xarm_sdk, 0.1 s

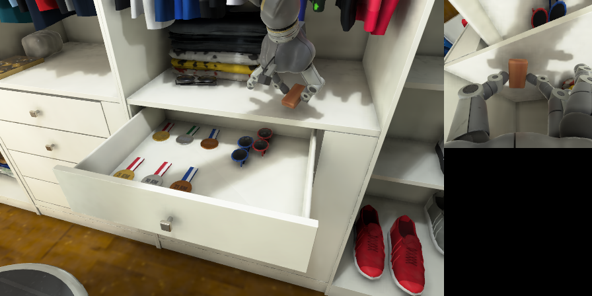R 651 -635 195, 47 -17 -86, 41 91 5, 35, tips 0 -31 176, 30 113 166, 0 27 178, -30 112 167. Camera -23 -671 478, 78 26 -57, 31 -95 -2
arm.set_servo_cartesian([651.4, -635.3, 195.1, 176.6, 30.0, 153.9])
arm.set_gripper_position(194)
arm.move_thumb(0.0, -31.0, 176.2)
arm.move_index(30.3, 113.2, 166.1)
arm.move_middle(0.0, 26.9, 178.1)
arm.move_ring(-30.3, 112.1, 167.3)

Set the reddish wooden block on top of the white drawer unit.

arm.set_servo_cartesian([653.0, -635.8, 191.8, 176.7, 30.1, 154.0])
arm.set_gripper_position(110)
arm.move_thumb(0.0, -28.9, 175.4)
arm.move_index(30.3, 113.0, 165.8)
arm.move_middle(0.0, 22.6, 176.9)
arm.move_ring(-30.3, 117.9, 162.0)
